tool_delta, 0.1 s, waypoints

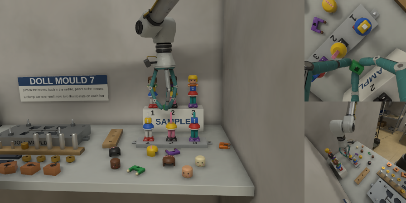R 44 212 944, 1 100 -1, -17 1 99, 18, tips 0 -14 199, 13 8 199, -14 8 200. Base. Camera 344, -1 20 98, 100 3 0

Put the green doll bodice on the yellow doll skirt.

R498489492497500553486t500503500i495498498m505497498 B500500500
